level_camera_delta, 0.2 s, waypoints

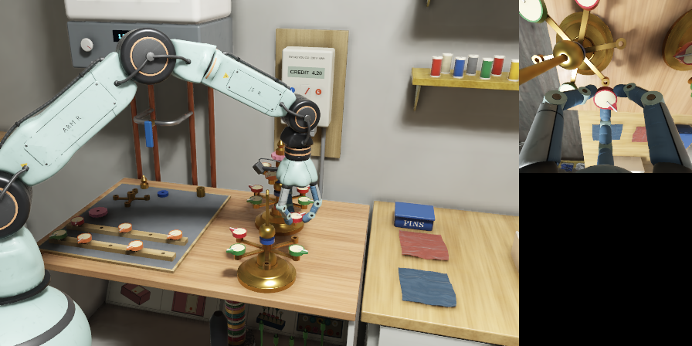R 86 533 1045, 0 100 0, 67 0 75, 30, tips 0 -23 146, 19 11 146, -20 12 146. Base. Camera 676, 0 38 93, 100 0 0

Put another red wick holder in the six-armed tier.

R501513500500500500485t500512495i485491492m515490493 B500500500
